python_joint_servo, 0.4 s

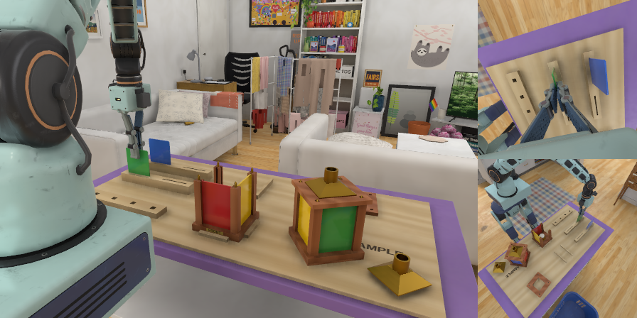R joints -18 48 19 84 -18 51 -47, 521 297 103, 0 0 -100, 100 1 0, 2. Torso joints 403. Base. Camera -166 -337 406, 85 40 -34, 42 -91 0
arm.servo_j([-0.321, 0.835, 0.339, 1.462, -0.316, 0.897, -0.823])
arm.gripper.move(0.002)
torso.move(0.403)
base.move(0.000, 0.000, 0.000)

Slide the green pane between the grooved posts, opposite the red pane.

arm.servo_j([-0.318, 0.822, 0.343, 1.462, -0.312, 0.910, -0.825])
arm.gripper.move(0.000)
